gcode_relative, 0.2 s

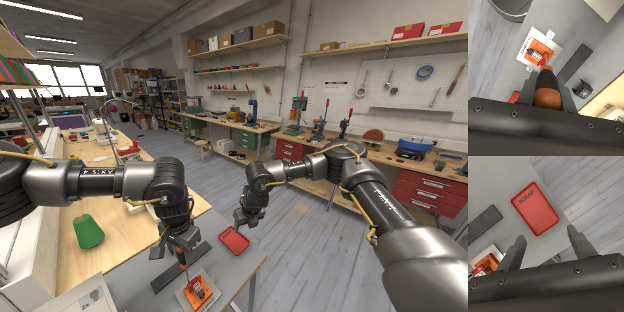R 559 -249 147, 31 0 -95, 0 -100 0, 70. L 479 -6 207, 0 0 -100, 73 68 0, 29. Base. Camera 136 -34 672, 85 -33 -40, -36 -93 0

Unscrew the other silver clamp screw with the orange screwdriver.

T2 G91 G1 X-0.1 Y-0.5 Z6.0 A0.0 B0.2 C-0.9 S0.0
